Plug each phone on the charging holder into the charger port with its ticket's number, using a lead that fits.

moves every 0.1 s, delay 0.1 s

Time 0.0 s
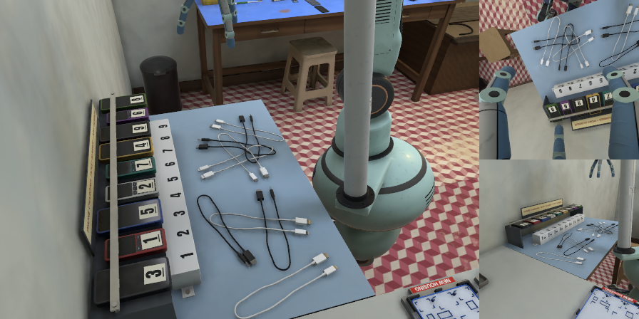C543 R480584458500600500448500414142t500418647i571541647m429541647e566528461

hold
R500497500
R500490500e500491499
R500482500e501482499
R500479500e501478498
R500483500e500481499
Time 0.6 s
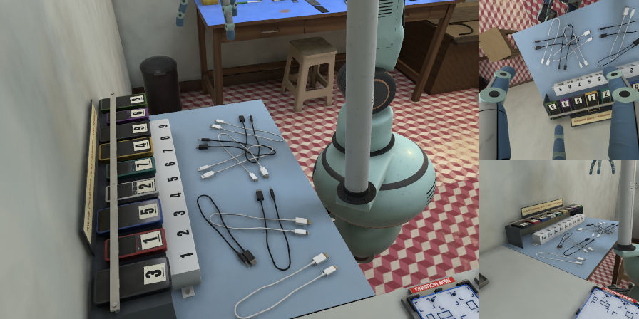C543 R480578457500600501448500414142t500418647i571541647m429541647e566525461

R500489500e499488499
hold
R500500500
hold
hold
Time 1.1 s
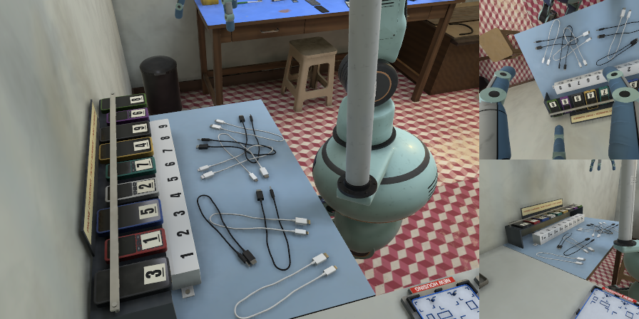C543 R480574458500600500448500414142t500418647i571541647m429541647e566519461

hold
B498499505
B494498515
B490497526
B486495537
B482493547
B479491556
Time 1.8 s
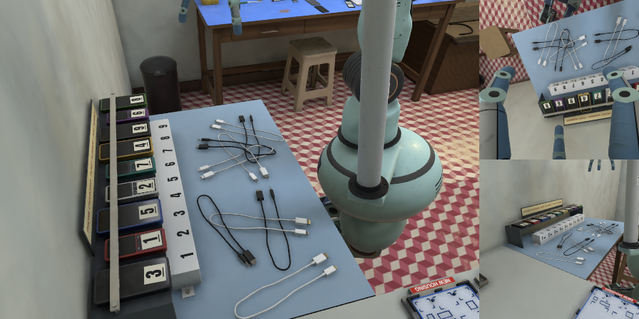C543 R483574450500600501455500411142t500418647i571541647m429541647e570519460

B476490563
B474490570
B472489575
B472488577
B471487579
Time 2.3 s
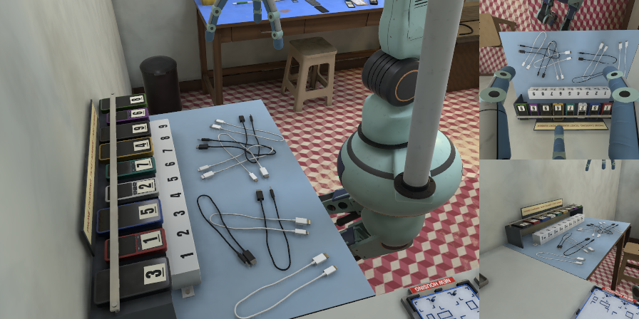C543 R502574429500600501477501403142t500418647i571541647m429541647e583519459

B471488578
B471488577
B473489572
B475490567
B478491561
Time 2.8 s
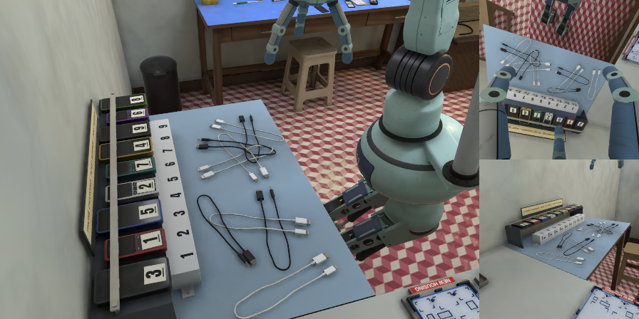C543 R529574411499600501506501400142t500418647i571541647m429541647e598519463

B481492552
B484493543
B488495532
B492497522
B496499511
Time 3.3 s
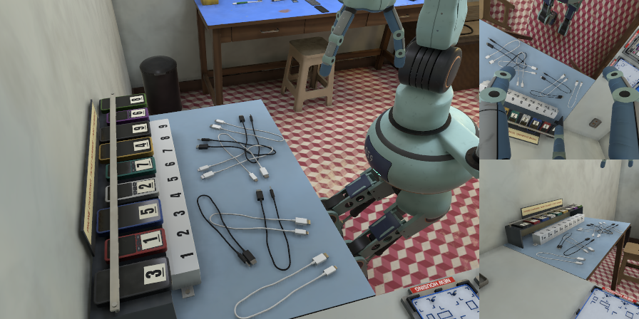C543 R548574404499600500525500403142t500418647i571541647m429541647e607519468

hold
hold
hold
hold
R494504495500510500500t500502500i498499500m502499500
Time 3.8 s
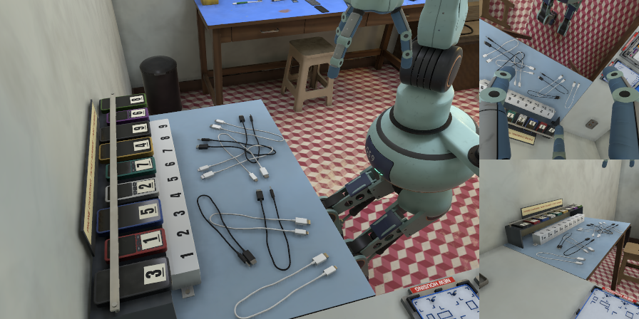C543 R550574403500600500526500404142t500418647i571541647m429541647e607519468

R486509489500522500500t500512500i490494500m510494500
R480513484501530500500i490494500m510494500
R477515482501534501500t500510499i491495499m509495499
R476517481501535501500t500507499i491495499m509495499
R477519481500535501500t500506500i490495500m510495500
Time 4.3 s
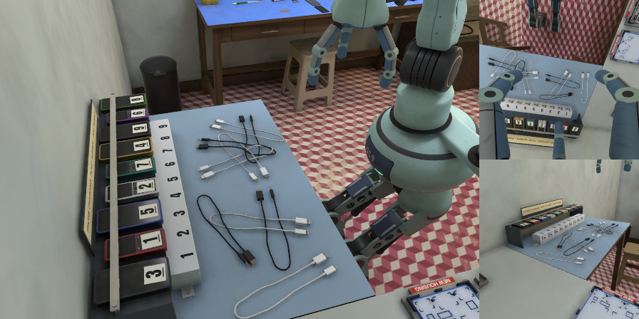C543 R542579397499600501486501401123t500430647i560535647m440535647e601521460

R477520481500536502500t500506500i489494500m511494500
R476520481500536502500t500506500i489494500m511494500
R476521481500536502500t500507500i490494500m510494500
R476522481500536502500t500508500i490494500m510494500
R477523481499536502500t500508500i490494500m510494500
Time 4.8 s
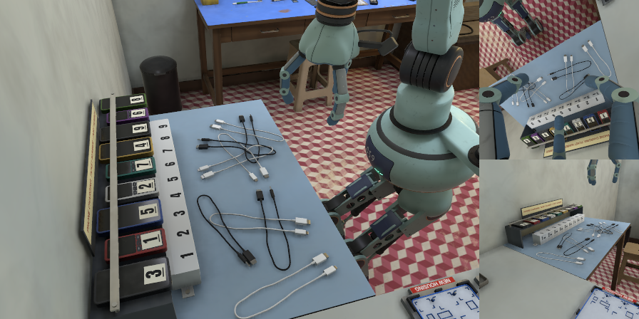C543 R530590387498600503428501431093t500440646i545526646m455526647e590525448

R477525481499536502500t500509500i490494500m510494500
R477526481499535502500t500509500i496497500m504497500
R476527481499536502500t500511500i496497500m504497500
R476528481499536502500t500512500i497498500m503498500
R477531481499536502500t500501500i496498499m504498499
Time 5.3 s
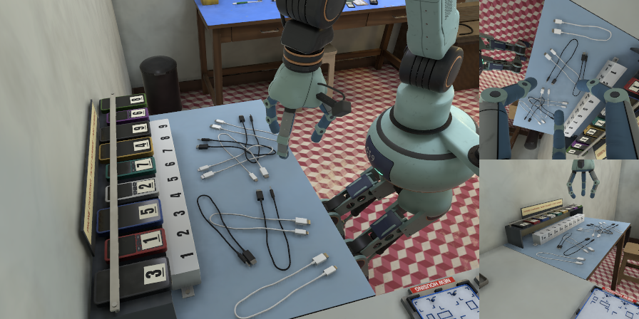C543 R517603376498600503400498491067t500454646i534520647m466520647e579534436

R477533481499535503500t500506499i488493497m512493497
R476536481499535503500t500502500i498499500m502499500
R476541481499536502500t500510498i492495498m508496498
R477544482499535502500t500502501i505503502m495503502
R480544484499530502500
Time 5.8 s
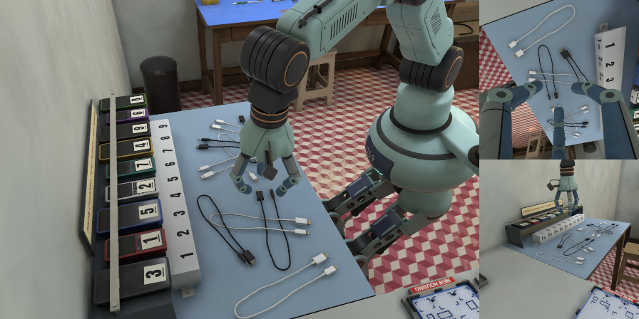C543 R505622365497600504417495555049t500463646i527515645m473515645e567548424

R485538488500522501500t500498501
R492522494500512501500i503502500
R498507498m499501500
hold
hold
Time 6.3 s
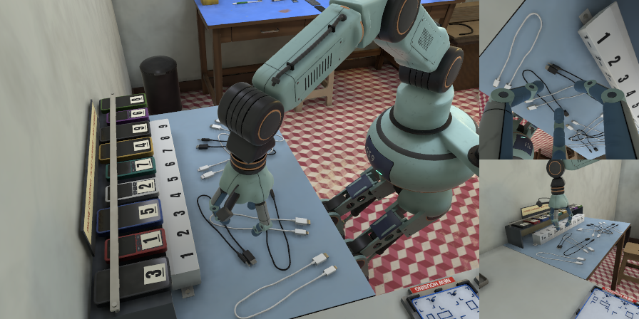C543 R498638360496600505440494580056t500464647i531518647m469518647e561559417

hold
hold
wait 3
R500513500
R500526501
R500532501
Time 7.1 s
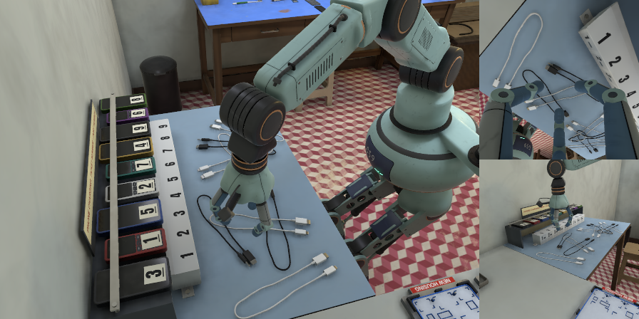C543 R498640360496600505440494580056t500464647i532518647m469518647e561559417

R500531501
R500530500
R500528500
R500518500
hold
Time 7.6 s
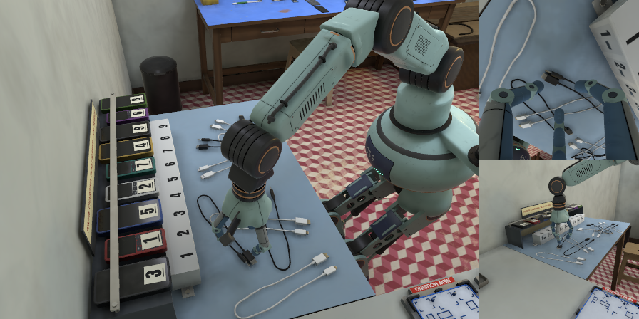C543 R498656360496600505440494580056t500464647i532518647m469518647e558564415

hold
hold
hold
R500500500500501500500t500498500i494496500m507496500
Ri496497502m504497502
Rt500499500i495498502m504497502
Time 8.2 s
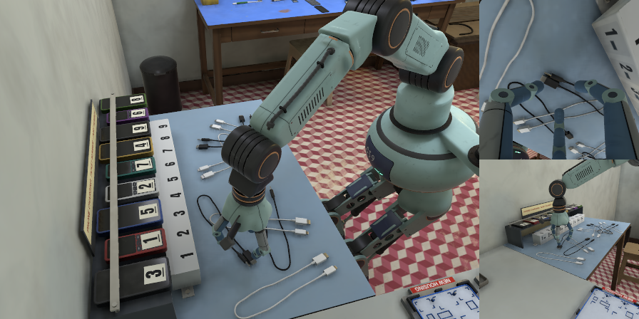C543 R498658360496600505440494580055t500464647i531518647m470518647e558565415

Ri495498501m504497501
Ri495498501m505497501
Ri495497501m506497500
Ri495497501m506497500
Ri494496500m507496499
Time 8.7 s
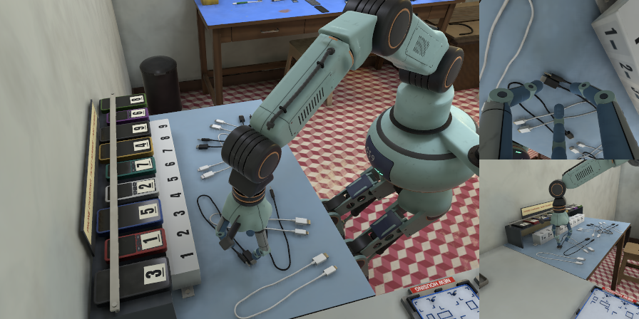C543 R498658360496600505441494580045t500462647i523514649m477513649e558565415

Ri493495499m507496499
Ri492495498m507496498
Ri492495498m507496498
Ri494497498
R500501500
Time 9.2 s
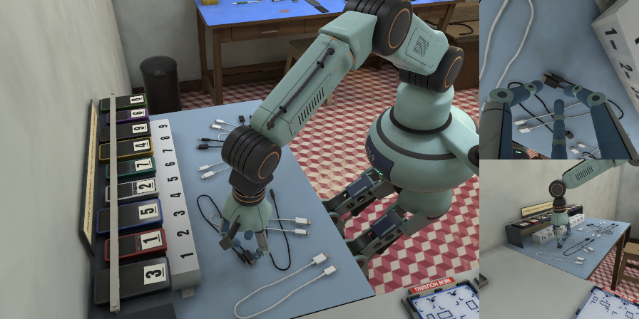C543 R498658360496600505440494580029t500463647i514508648m487508647e558565415

R499507499
R498513499
R499513499500501500500
R500509500
R501506500
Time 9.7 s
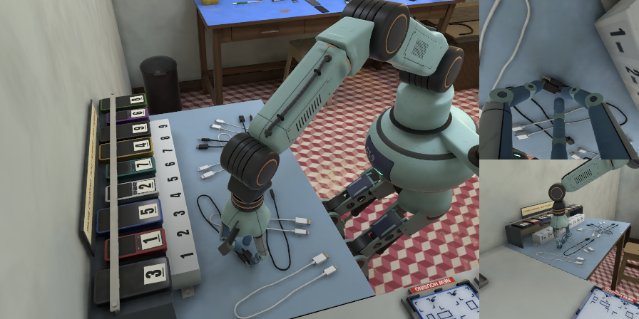C543 R498662360496600505441494580025t500463647i510506647m490506646e557567414

R500505500
hold
hold
R500501500i502500501
Ri503499502
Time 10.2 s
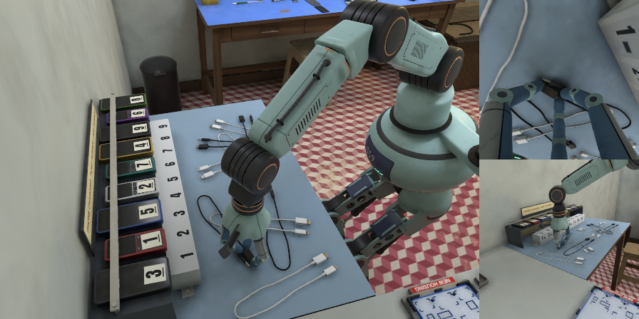C543 R498664360496600505441494581024t500462647i509506646m490506646e557568413

Rt500501500i502498502m502499500
Ri497495500m505497499
Ri496495500
Rt500502499i493495497m506497498
Ri490495495m508495497
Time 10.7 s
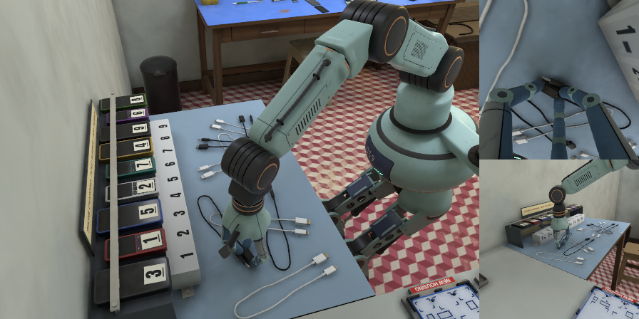C543 R498664360496600505441494581022t500463647i509504648m491505647e557568414

Ri490497495m509495495
Ri490499495m511495494
Rt500502500i490502495m511496494
Rt500503501i489504496
hold
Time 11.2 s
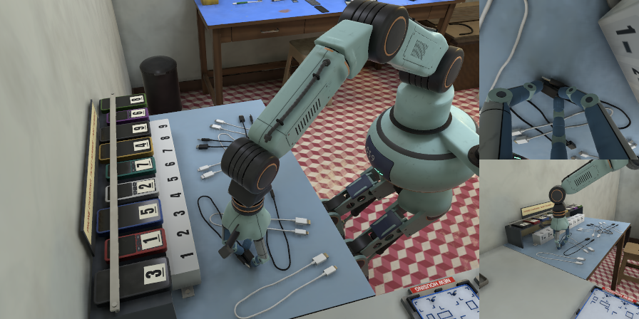C543 R498664360496600505441494581021t500462646i509502647m493504647e557568414

hold
R500501500500500500500
hold
Ri498500499m500499500
R499500501497500498500t500508498i489495494m509494495
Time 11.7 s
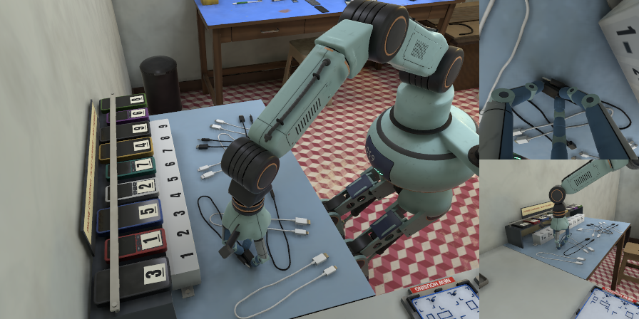C543 R498664360497600504441494581020t500464647i509504648m493505647e557568414

R498497503492500494500t500515495i481490488m517490489
R497494504488500491500t500520493i475487482m523487483
R497493504486500490500m523489484
R497494503485500490500
R497495503484500489500
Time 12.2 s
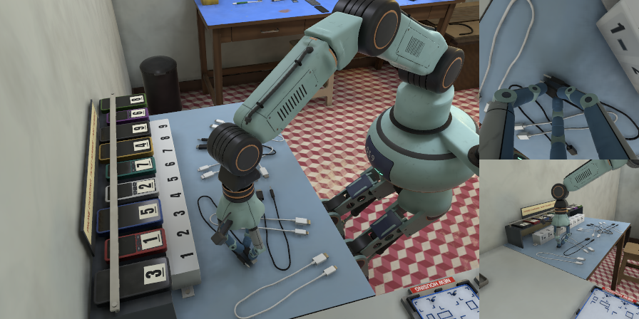C543 R497662361508599489442514580014t500470646i507500646m493501646e553566419

R497497503484500489500
R497498504485500489500
R498498503485500489500
R498499503484500489500
R498499502485501490500
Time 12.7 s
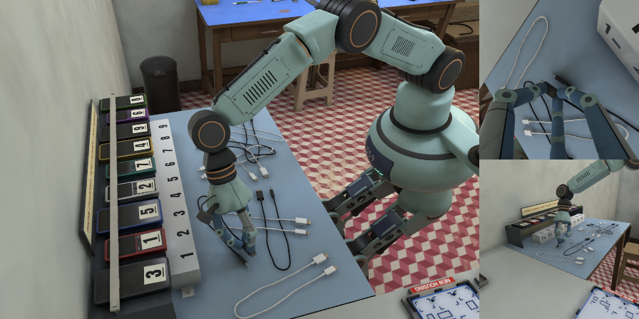C543 R497660361528588462448547571014t500470646i507500646m493501646e547569427

R498500502487501491500
R499500502492500494500
hold
R500500500499500499500
hold
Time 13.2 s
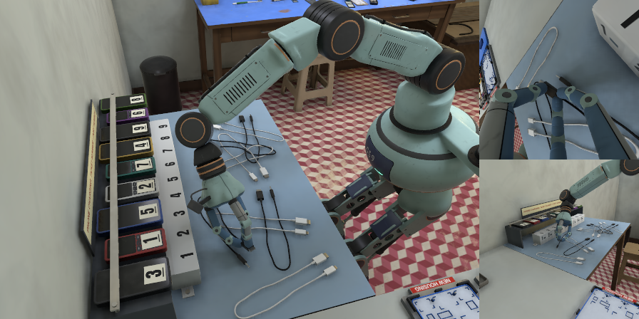C543 R496659362539575447455566561014t500470646i507500646m493501646e542574431

hold
Rt500510497
Rt500506502i484494490m516493490
hold
Ri484495491m516494491
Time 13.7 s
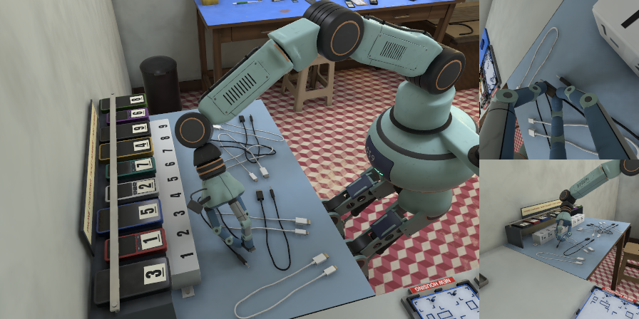C543 R496659362539575447456566561015t500469648i508499646m493500646e542575431

Rt500504500i483497491m516496491
Rt500501501i483498492m516498492
Ri483499492
Rt500501502
hold
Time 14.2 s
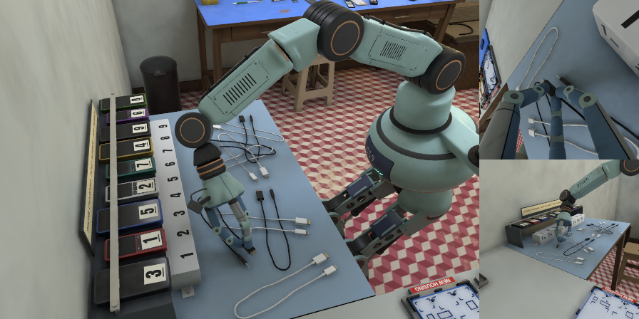C543 R496659362539575447456566561012t500474649i508498646m493499646e542575431

hold
hold
hold
Rt500512498
hold
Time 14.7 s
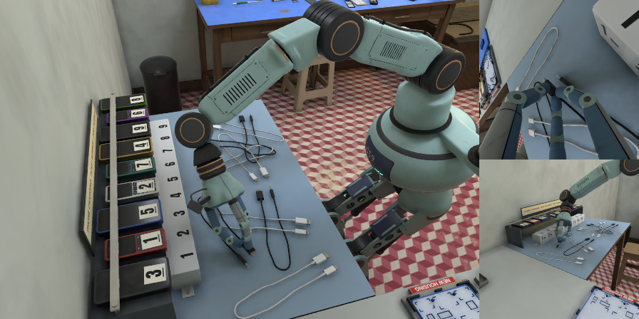C543 R496659362539575447456566561011t500475650i508498646m492499646e542575431

Rt500510498
Rt500504499
Rt500502499i486497492m517495490
Rt500501500
hold
hold
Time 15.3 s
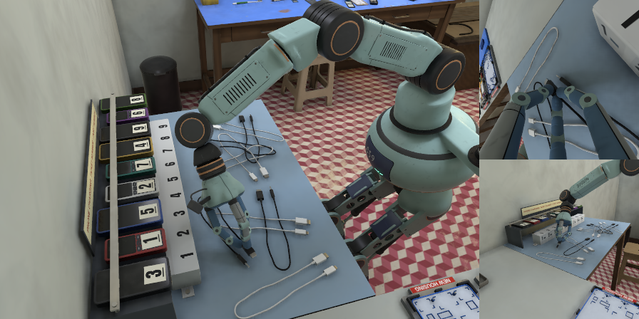C543 R496659362539575447456566561007t500481650i508499647m493500647e542575431

hold
Rt500517493
Rt500519491
Rt500519491
Rt500519489i487495492m514493491
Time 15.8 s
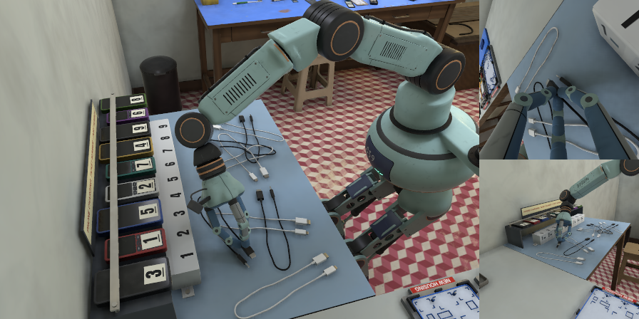C543 R496659362539575447456566561003t500488648i509502647m493503647e542575431

hold
Rt500515492i487492492m513491491
hold
hold
Rt500497503
